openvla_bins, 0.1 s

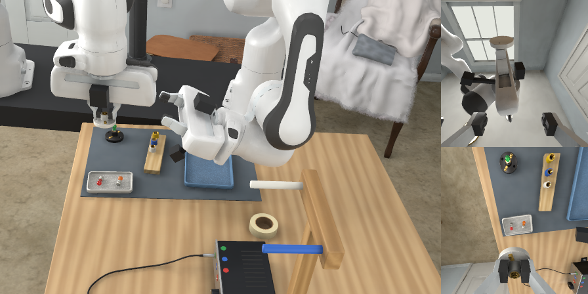R -233 -70 1091, -10 79 60, 99 11 2, 15. L -106 -76 1072, -87 -31 -38, 13 59 -79, 70. Camera 784, 11 -80 -59

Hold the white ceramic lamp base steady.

127 123 118 128 128 128 0 114 128 125 128 128 128 223
